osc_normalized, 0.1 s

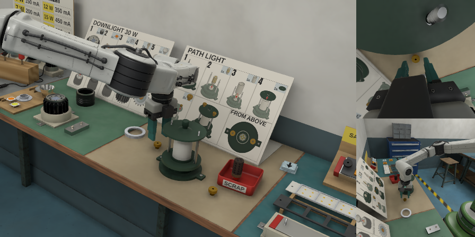R 799 -254 903, 0 0 -100, -90 44 0, 42. Camera -275 -771 1552, 83 35 -44, 43 -90 10

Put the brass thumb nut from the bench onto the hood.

[0.001, -0.002, -0.058, 0.000, 0.000, 0.000, 0.10]
